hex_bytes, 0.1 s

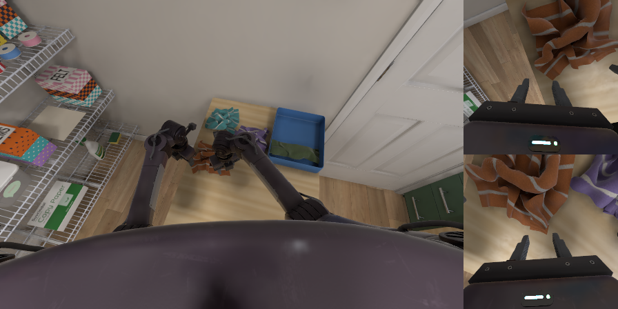R -27 732 337, 0 100 0, 89 0 45, 48. L -197 722 375, 0 100 0, 81 0 -59, 48. Base. Camera 1553, 0 87 49, 100 0 0

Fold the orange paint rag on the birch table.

8048097F38018007548FA8038048067FF802862916800800800
